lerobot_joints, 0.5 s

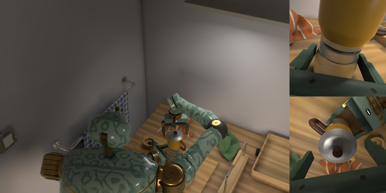R joints 108 37 -103 89 -113 99 7, 544 -207 189, 0 0 -100, -22 97 0, 110. L joints 42 -4 -66 67 145 14 57, 539 -203 57, 64 -75 -18, -76 -65 0, 87. Torso joints 298. Base. Camera -824 -339 1546, 76 16 -63, 17 -98 -4
{"right_j1.pos": 107.9, "right_j2.pos": 37.1, "right_j3.pos": -103.5, "right_j4.pos": 88.6, "right_j5.pos": -113.0, "right_j6.pos": 99.2, "right_j7.pos": 6.7, "right_grip.pos": 100, "left_j1.pos": 41.5, "left_j2.pos": -4.1, "left_j3.pos": -65.8, "left_j4.pos": 66.7, "left_j5.pos": 145.2, "left_j6.pos": 14.0, "left_j7.pos": 57.2, "left_grip.pos": 79, "t1.pos": 298.3, "forward.pos": 0.0, "left.pos": 0.0, "turn_left.pos": 0.0}

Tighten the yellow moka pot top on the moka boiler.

{"right_j1.pos": 111.4, "right_j2.pos": 35.9, "right_j3.pos": -108.8, "right_j4.pos": 87.9, "right_j5.pos": -108.0, "right_j6.pos": 95.4, "right_j7.pos": -57.0, "right_grip.pos": 100, "left_j1.pos": 41.7, "left_j2.pos": -4.1, "left_j3.pos": -66.0, "left_j4.pos": 66.6, "left_j5.pos": 145.5, "left_j6.pos": 14.1, "left_j7.pos": 57.3, "left_grip.pos": 68, "t1.pos": 298.2, "forward.pos": 0.0, "left.pos": 0.0, "turn_left.pos": 0.0}
